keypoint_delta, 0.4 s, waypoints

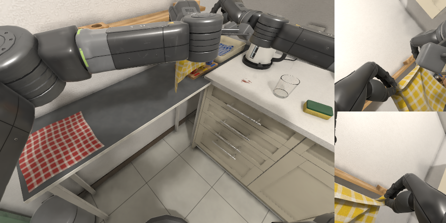R 164 173 625, -37 58 72, -18 -81 56, 0, tips 14 41 125, 23 51 126, 7 50 126, -10 43 56, -22 42 51. L 55 171 499, -7 70 71, 8 71 -70, 0, tips 15 -40 125, 24 -51 126, 6 -51 125, -10 -43 56, -22 -41 51. Base. Head -11 46. Camera 520, 0 73 68, 100 0 0

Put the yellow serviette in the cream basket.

R509500503496501498495493503t504523491i497489495m498490494r500500500l501499501 L507499502501500500501500500t502477490i497511496m499509495r500500500l501500501 E500501
